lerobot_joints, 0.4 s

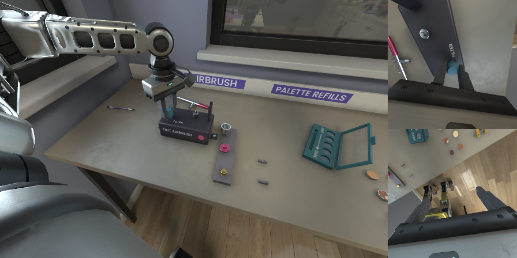R joints -8 131 34 108 -44 95 -144, 334 -282 315, 0 0 -100, 0 -100 0, 110. L joints 116 66 -119 109 99 -83 117, 409 318 95, 0 0 -100, -97 23 0, 27. Torso joints 392. Base. Head 31 45. Camera 110 42 408, 61 37 -70, 52 -86 0
{"right_j1.pos": -8.0, "right_j2.pos": 131.2, "right_j3.pos": 34.0, "right_j4.pos": 108.4, "right_j5.pos": -44.2, "right_j6.pos": 94.6, "right_j7.pos": -143.8, "right_grip.pos": 100, "left_j1.pos": 116.3, "left_j2.pos": 66.0, "left_j3.pos": -118.6, "left_j4.pos": 109.1, "left_j5.pos": 98.6, "left_j6.pos": -82.6, "left_j7.pos": 116.6, "left_grip.pos": 25, "t1.pos": 392.1, "forward.pos": 0.0, "left.pos": 0.0, "turn_left.pos": 0.0, "pan.pos": 31.2, "tilt.pos": 44.5}

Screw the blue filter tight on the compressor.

{"right_j1.pos": -8.0, "right_j2.pos": 131.2, "right_j3.pos": 34.0, "right_j4.pos": 108.4, "right_j5.pos": -44.2, "right_j6.pos": 94.6, "right_j7.pos": -143.8, "right_grip.pos": 100, "left_j1.pos": 116.2, "left_j2.pos": 66.0, "left_j3.pos": -118.5, "left_j4.pos": 109.2, "left_j5.pos": 98.4, "left_j6.pos": -82.7, "left_j7.pos": 138.6, "left_grip.pos": 0, "t1.pos": 392.1, "forward.pos": 0.0, "left.pos": 0.0, "turn_left.pos": 0.0, "pan.pos": 31.2, "tilt.pos": 44.5}
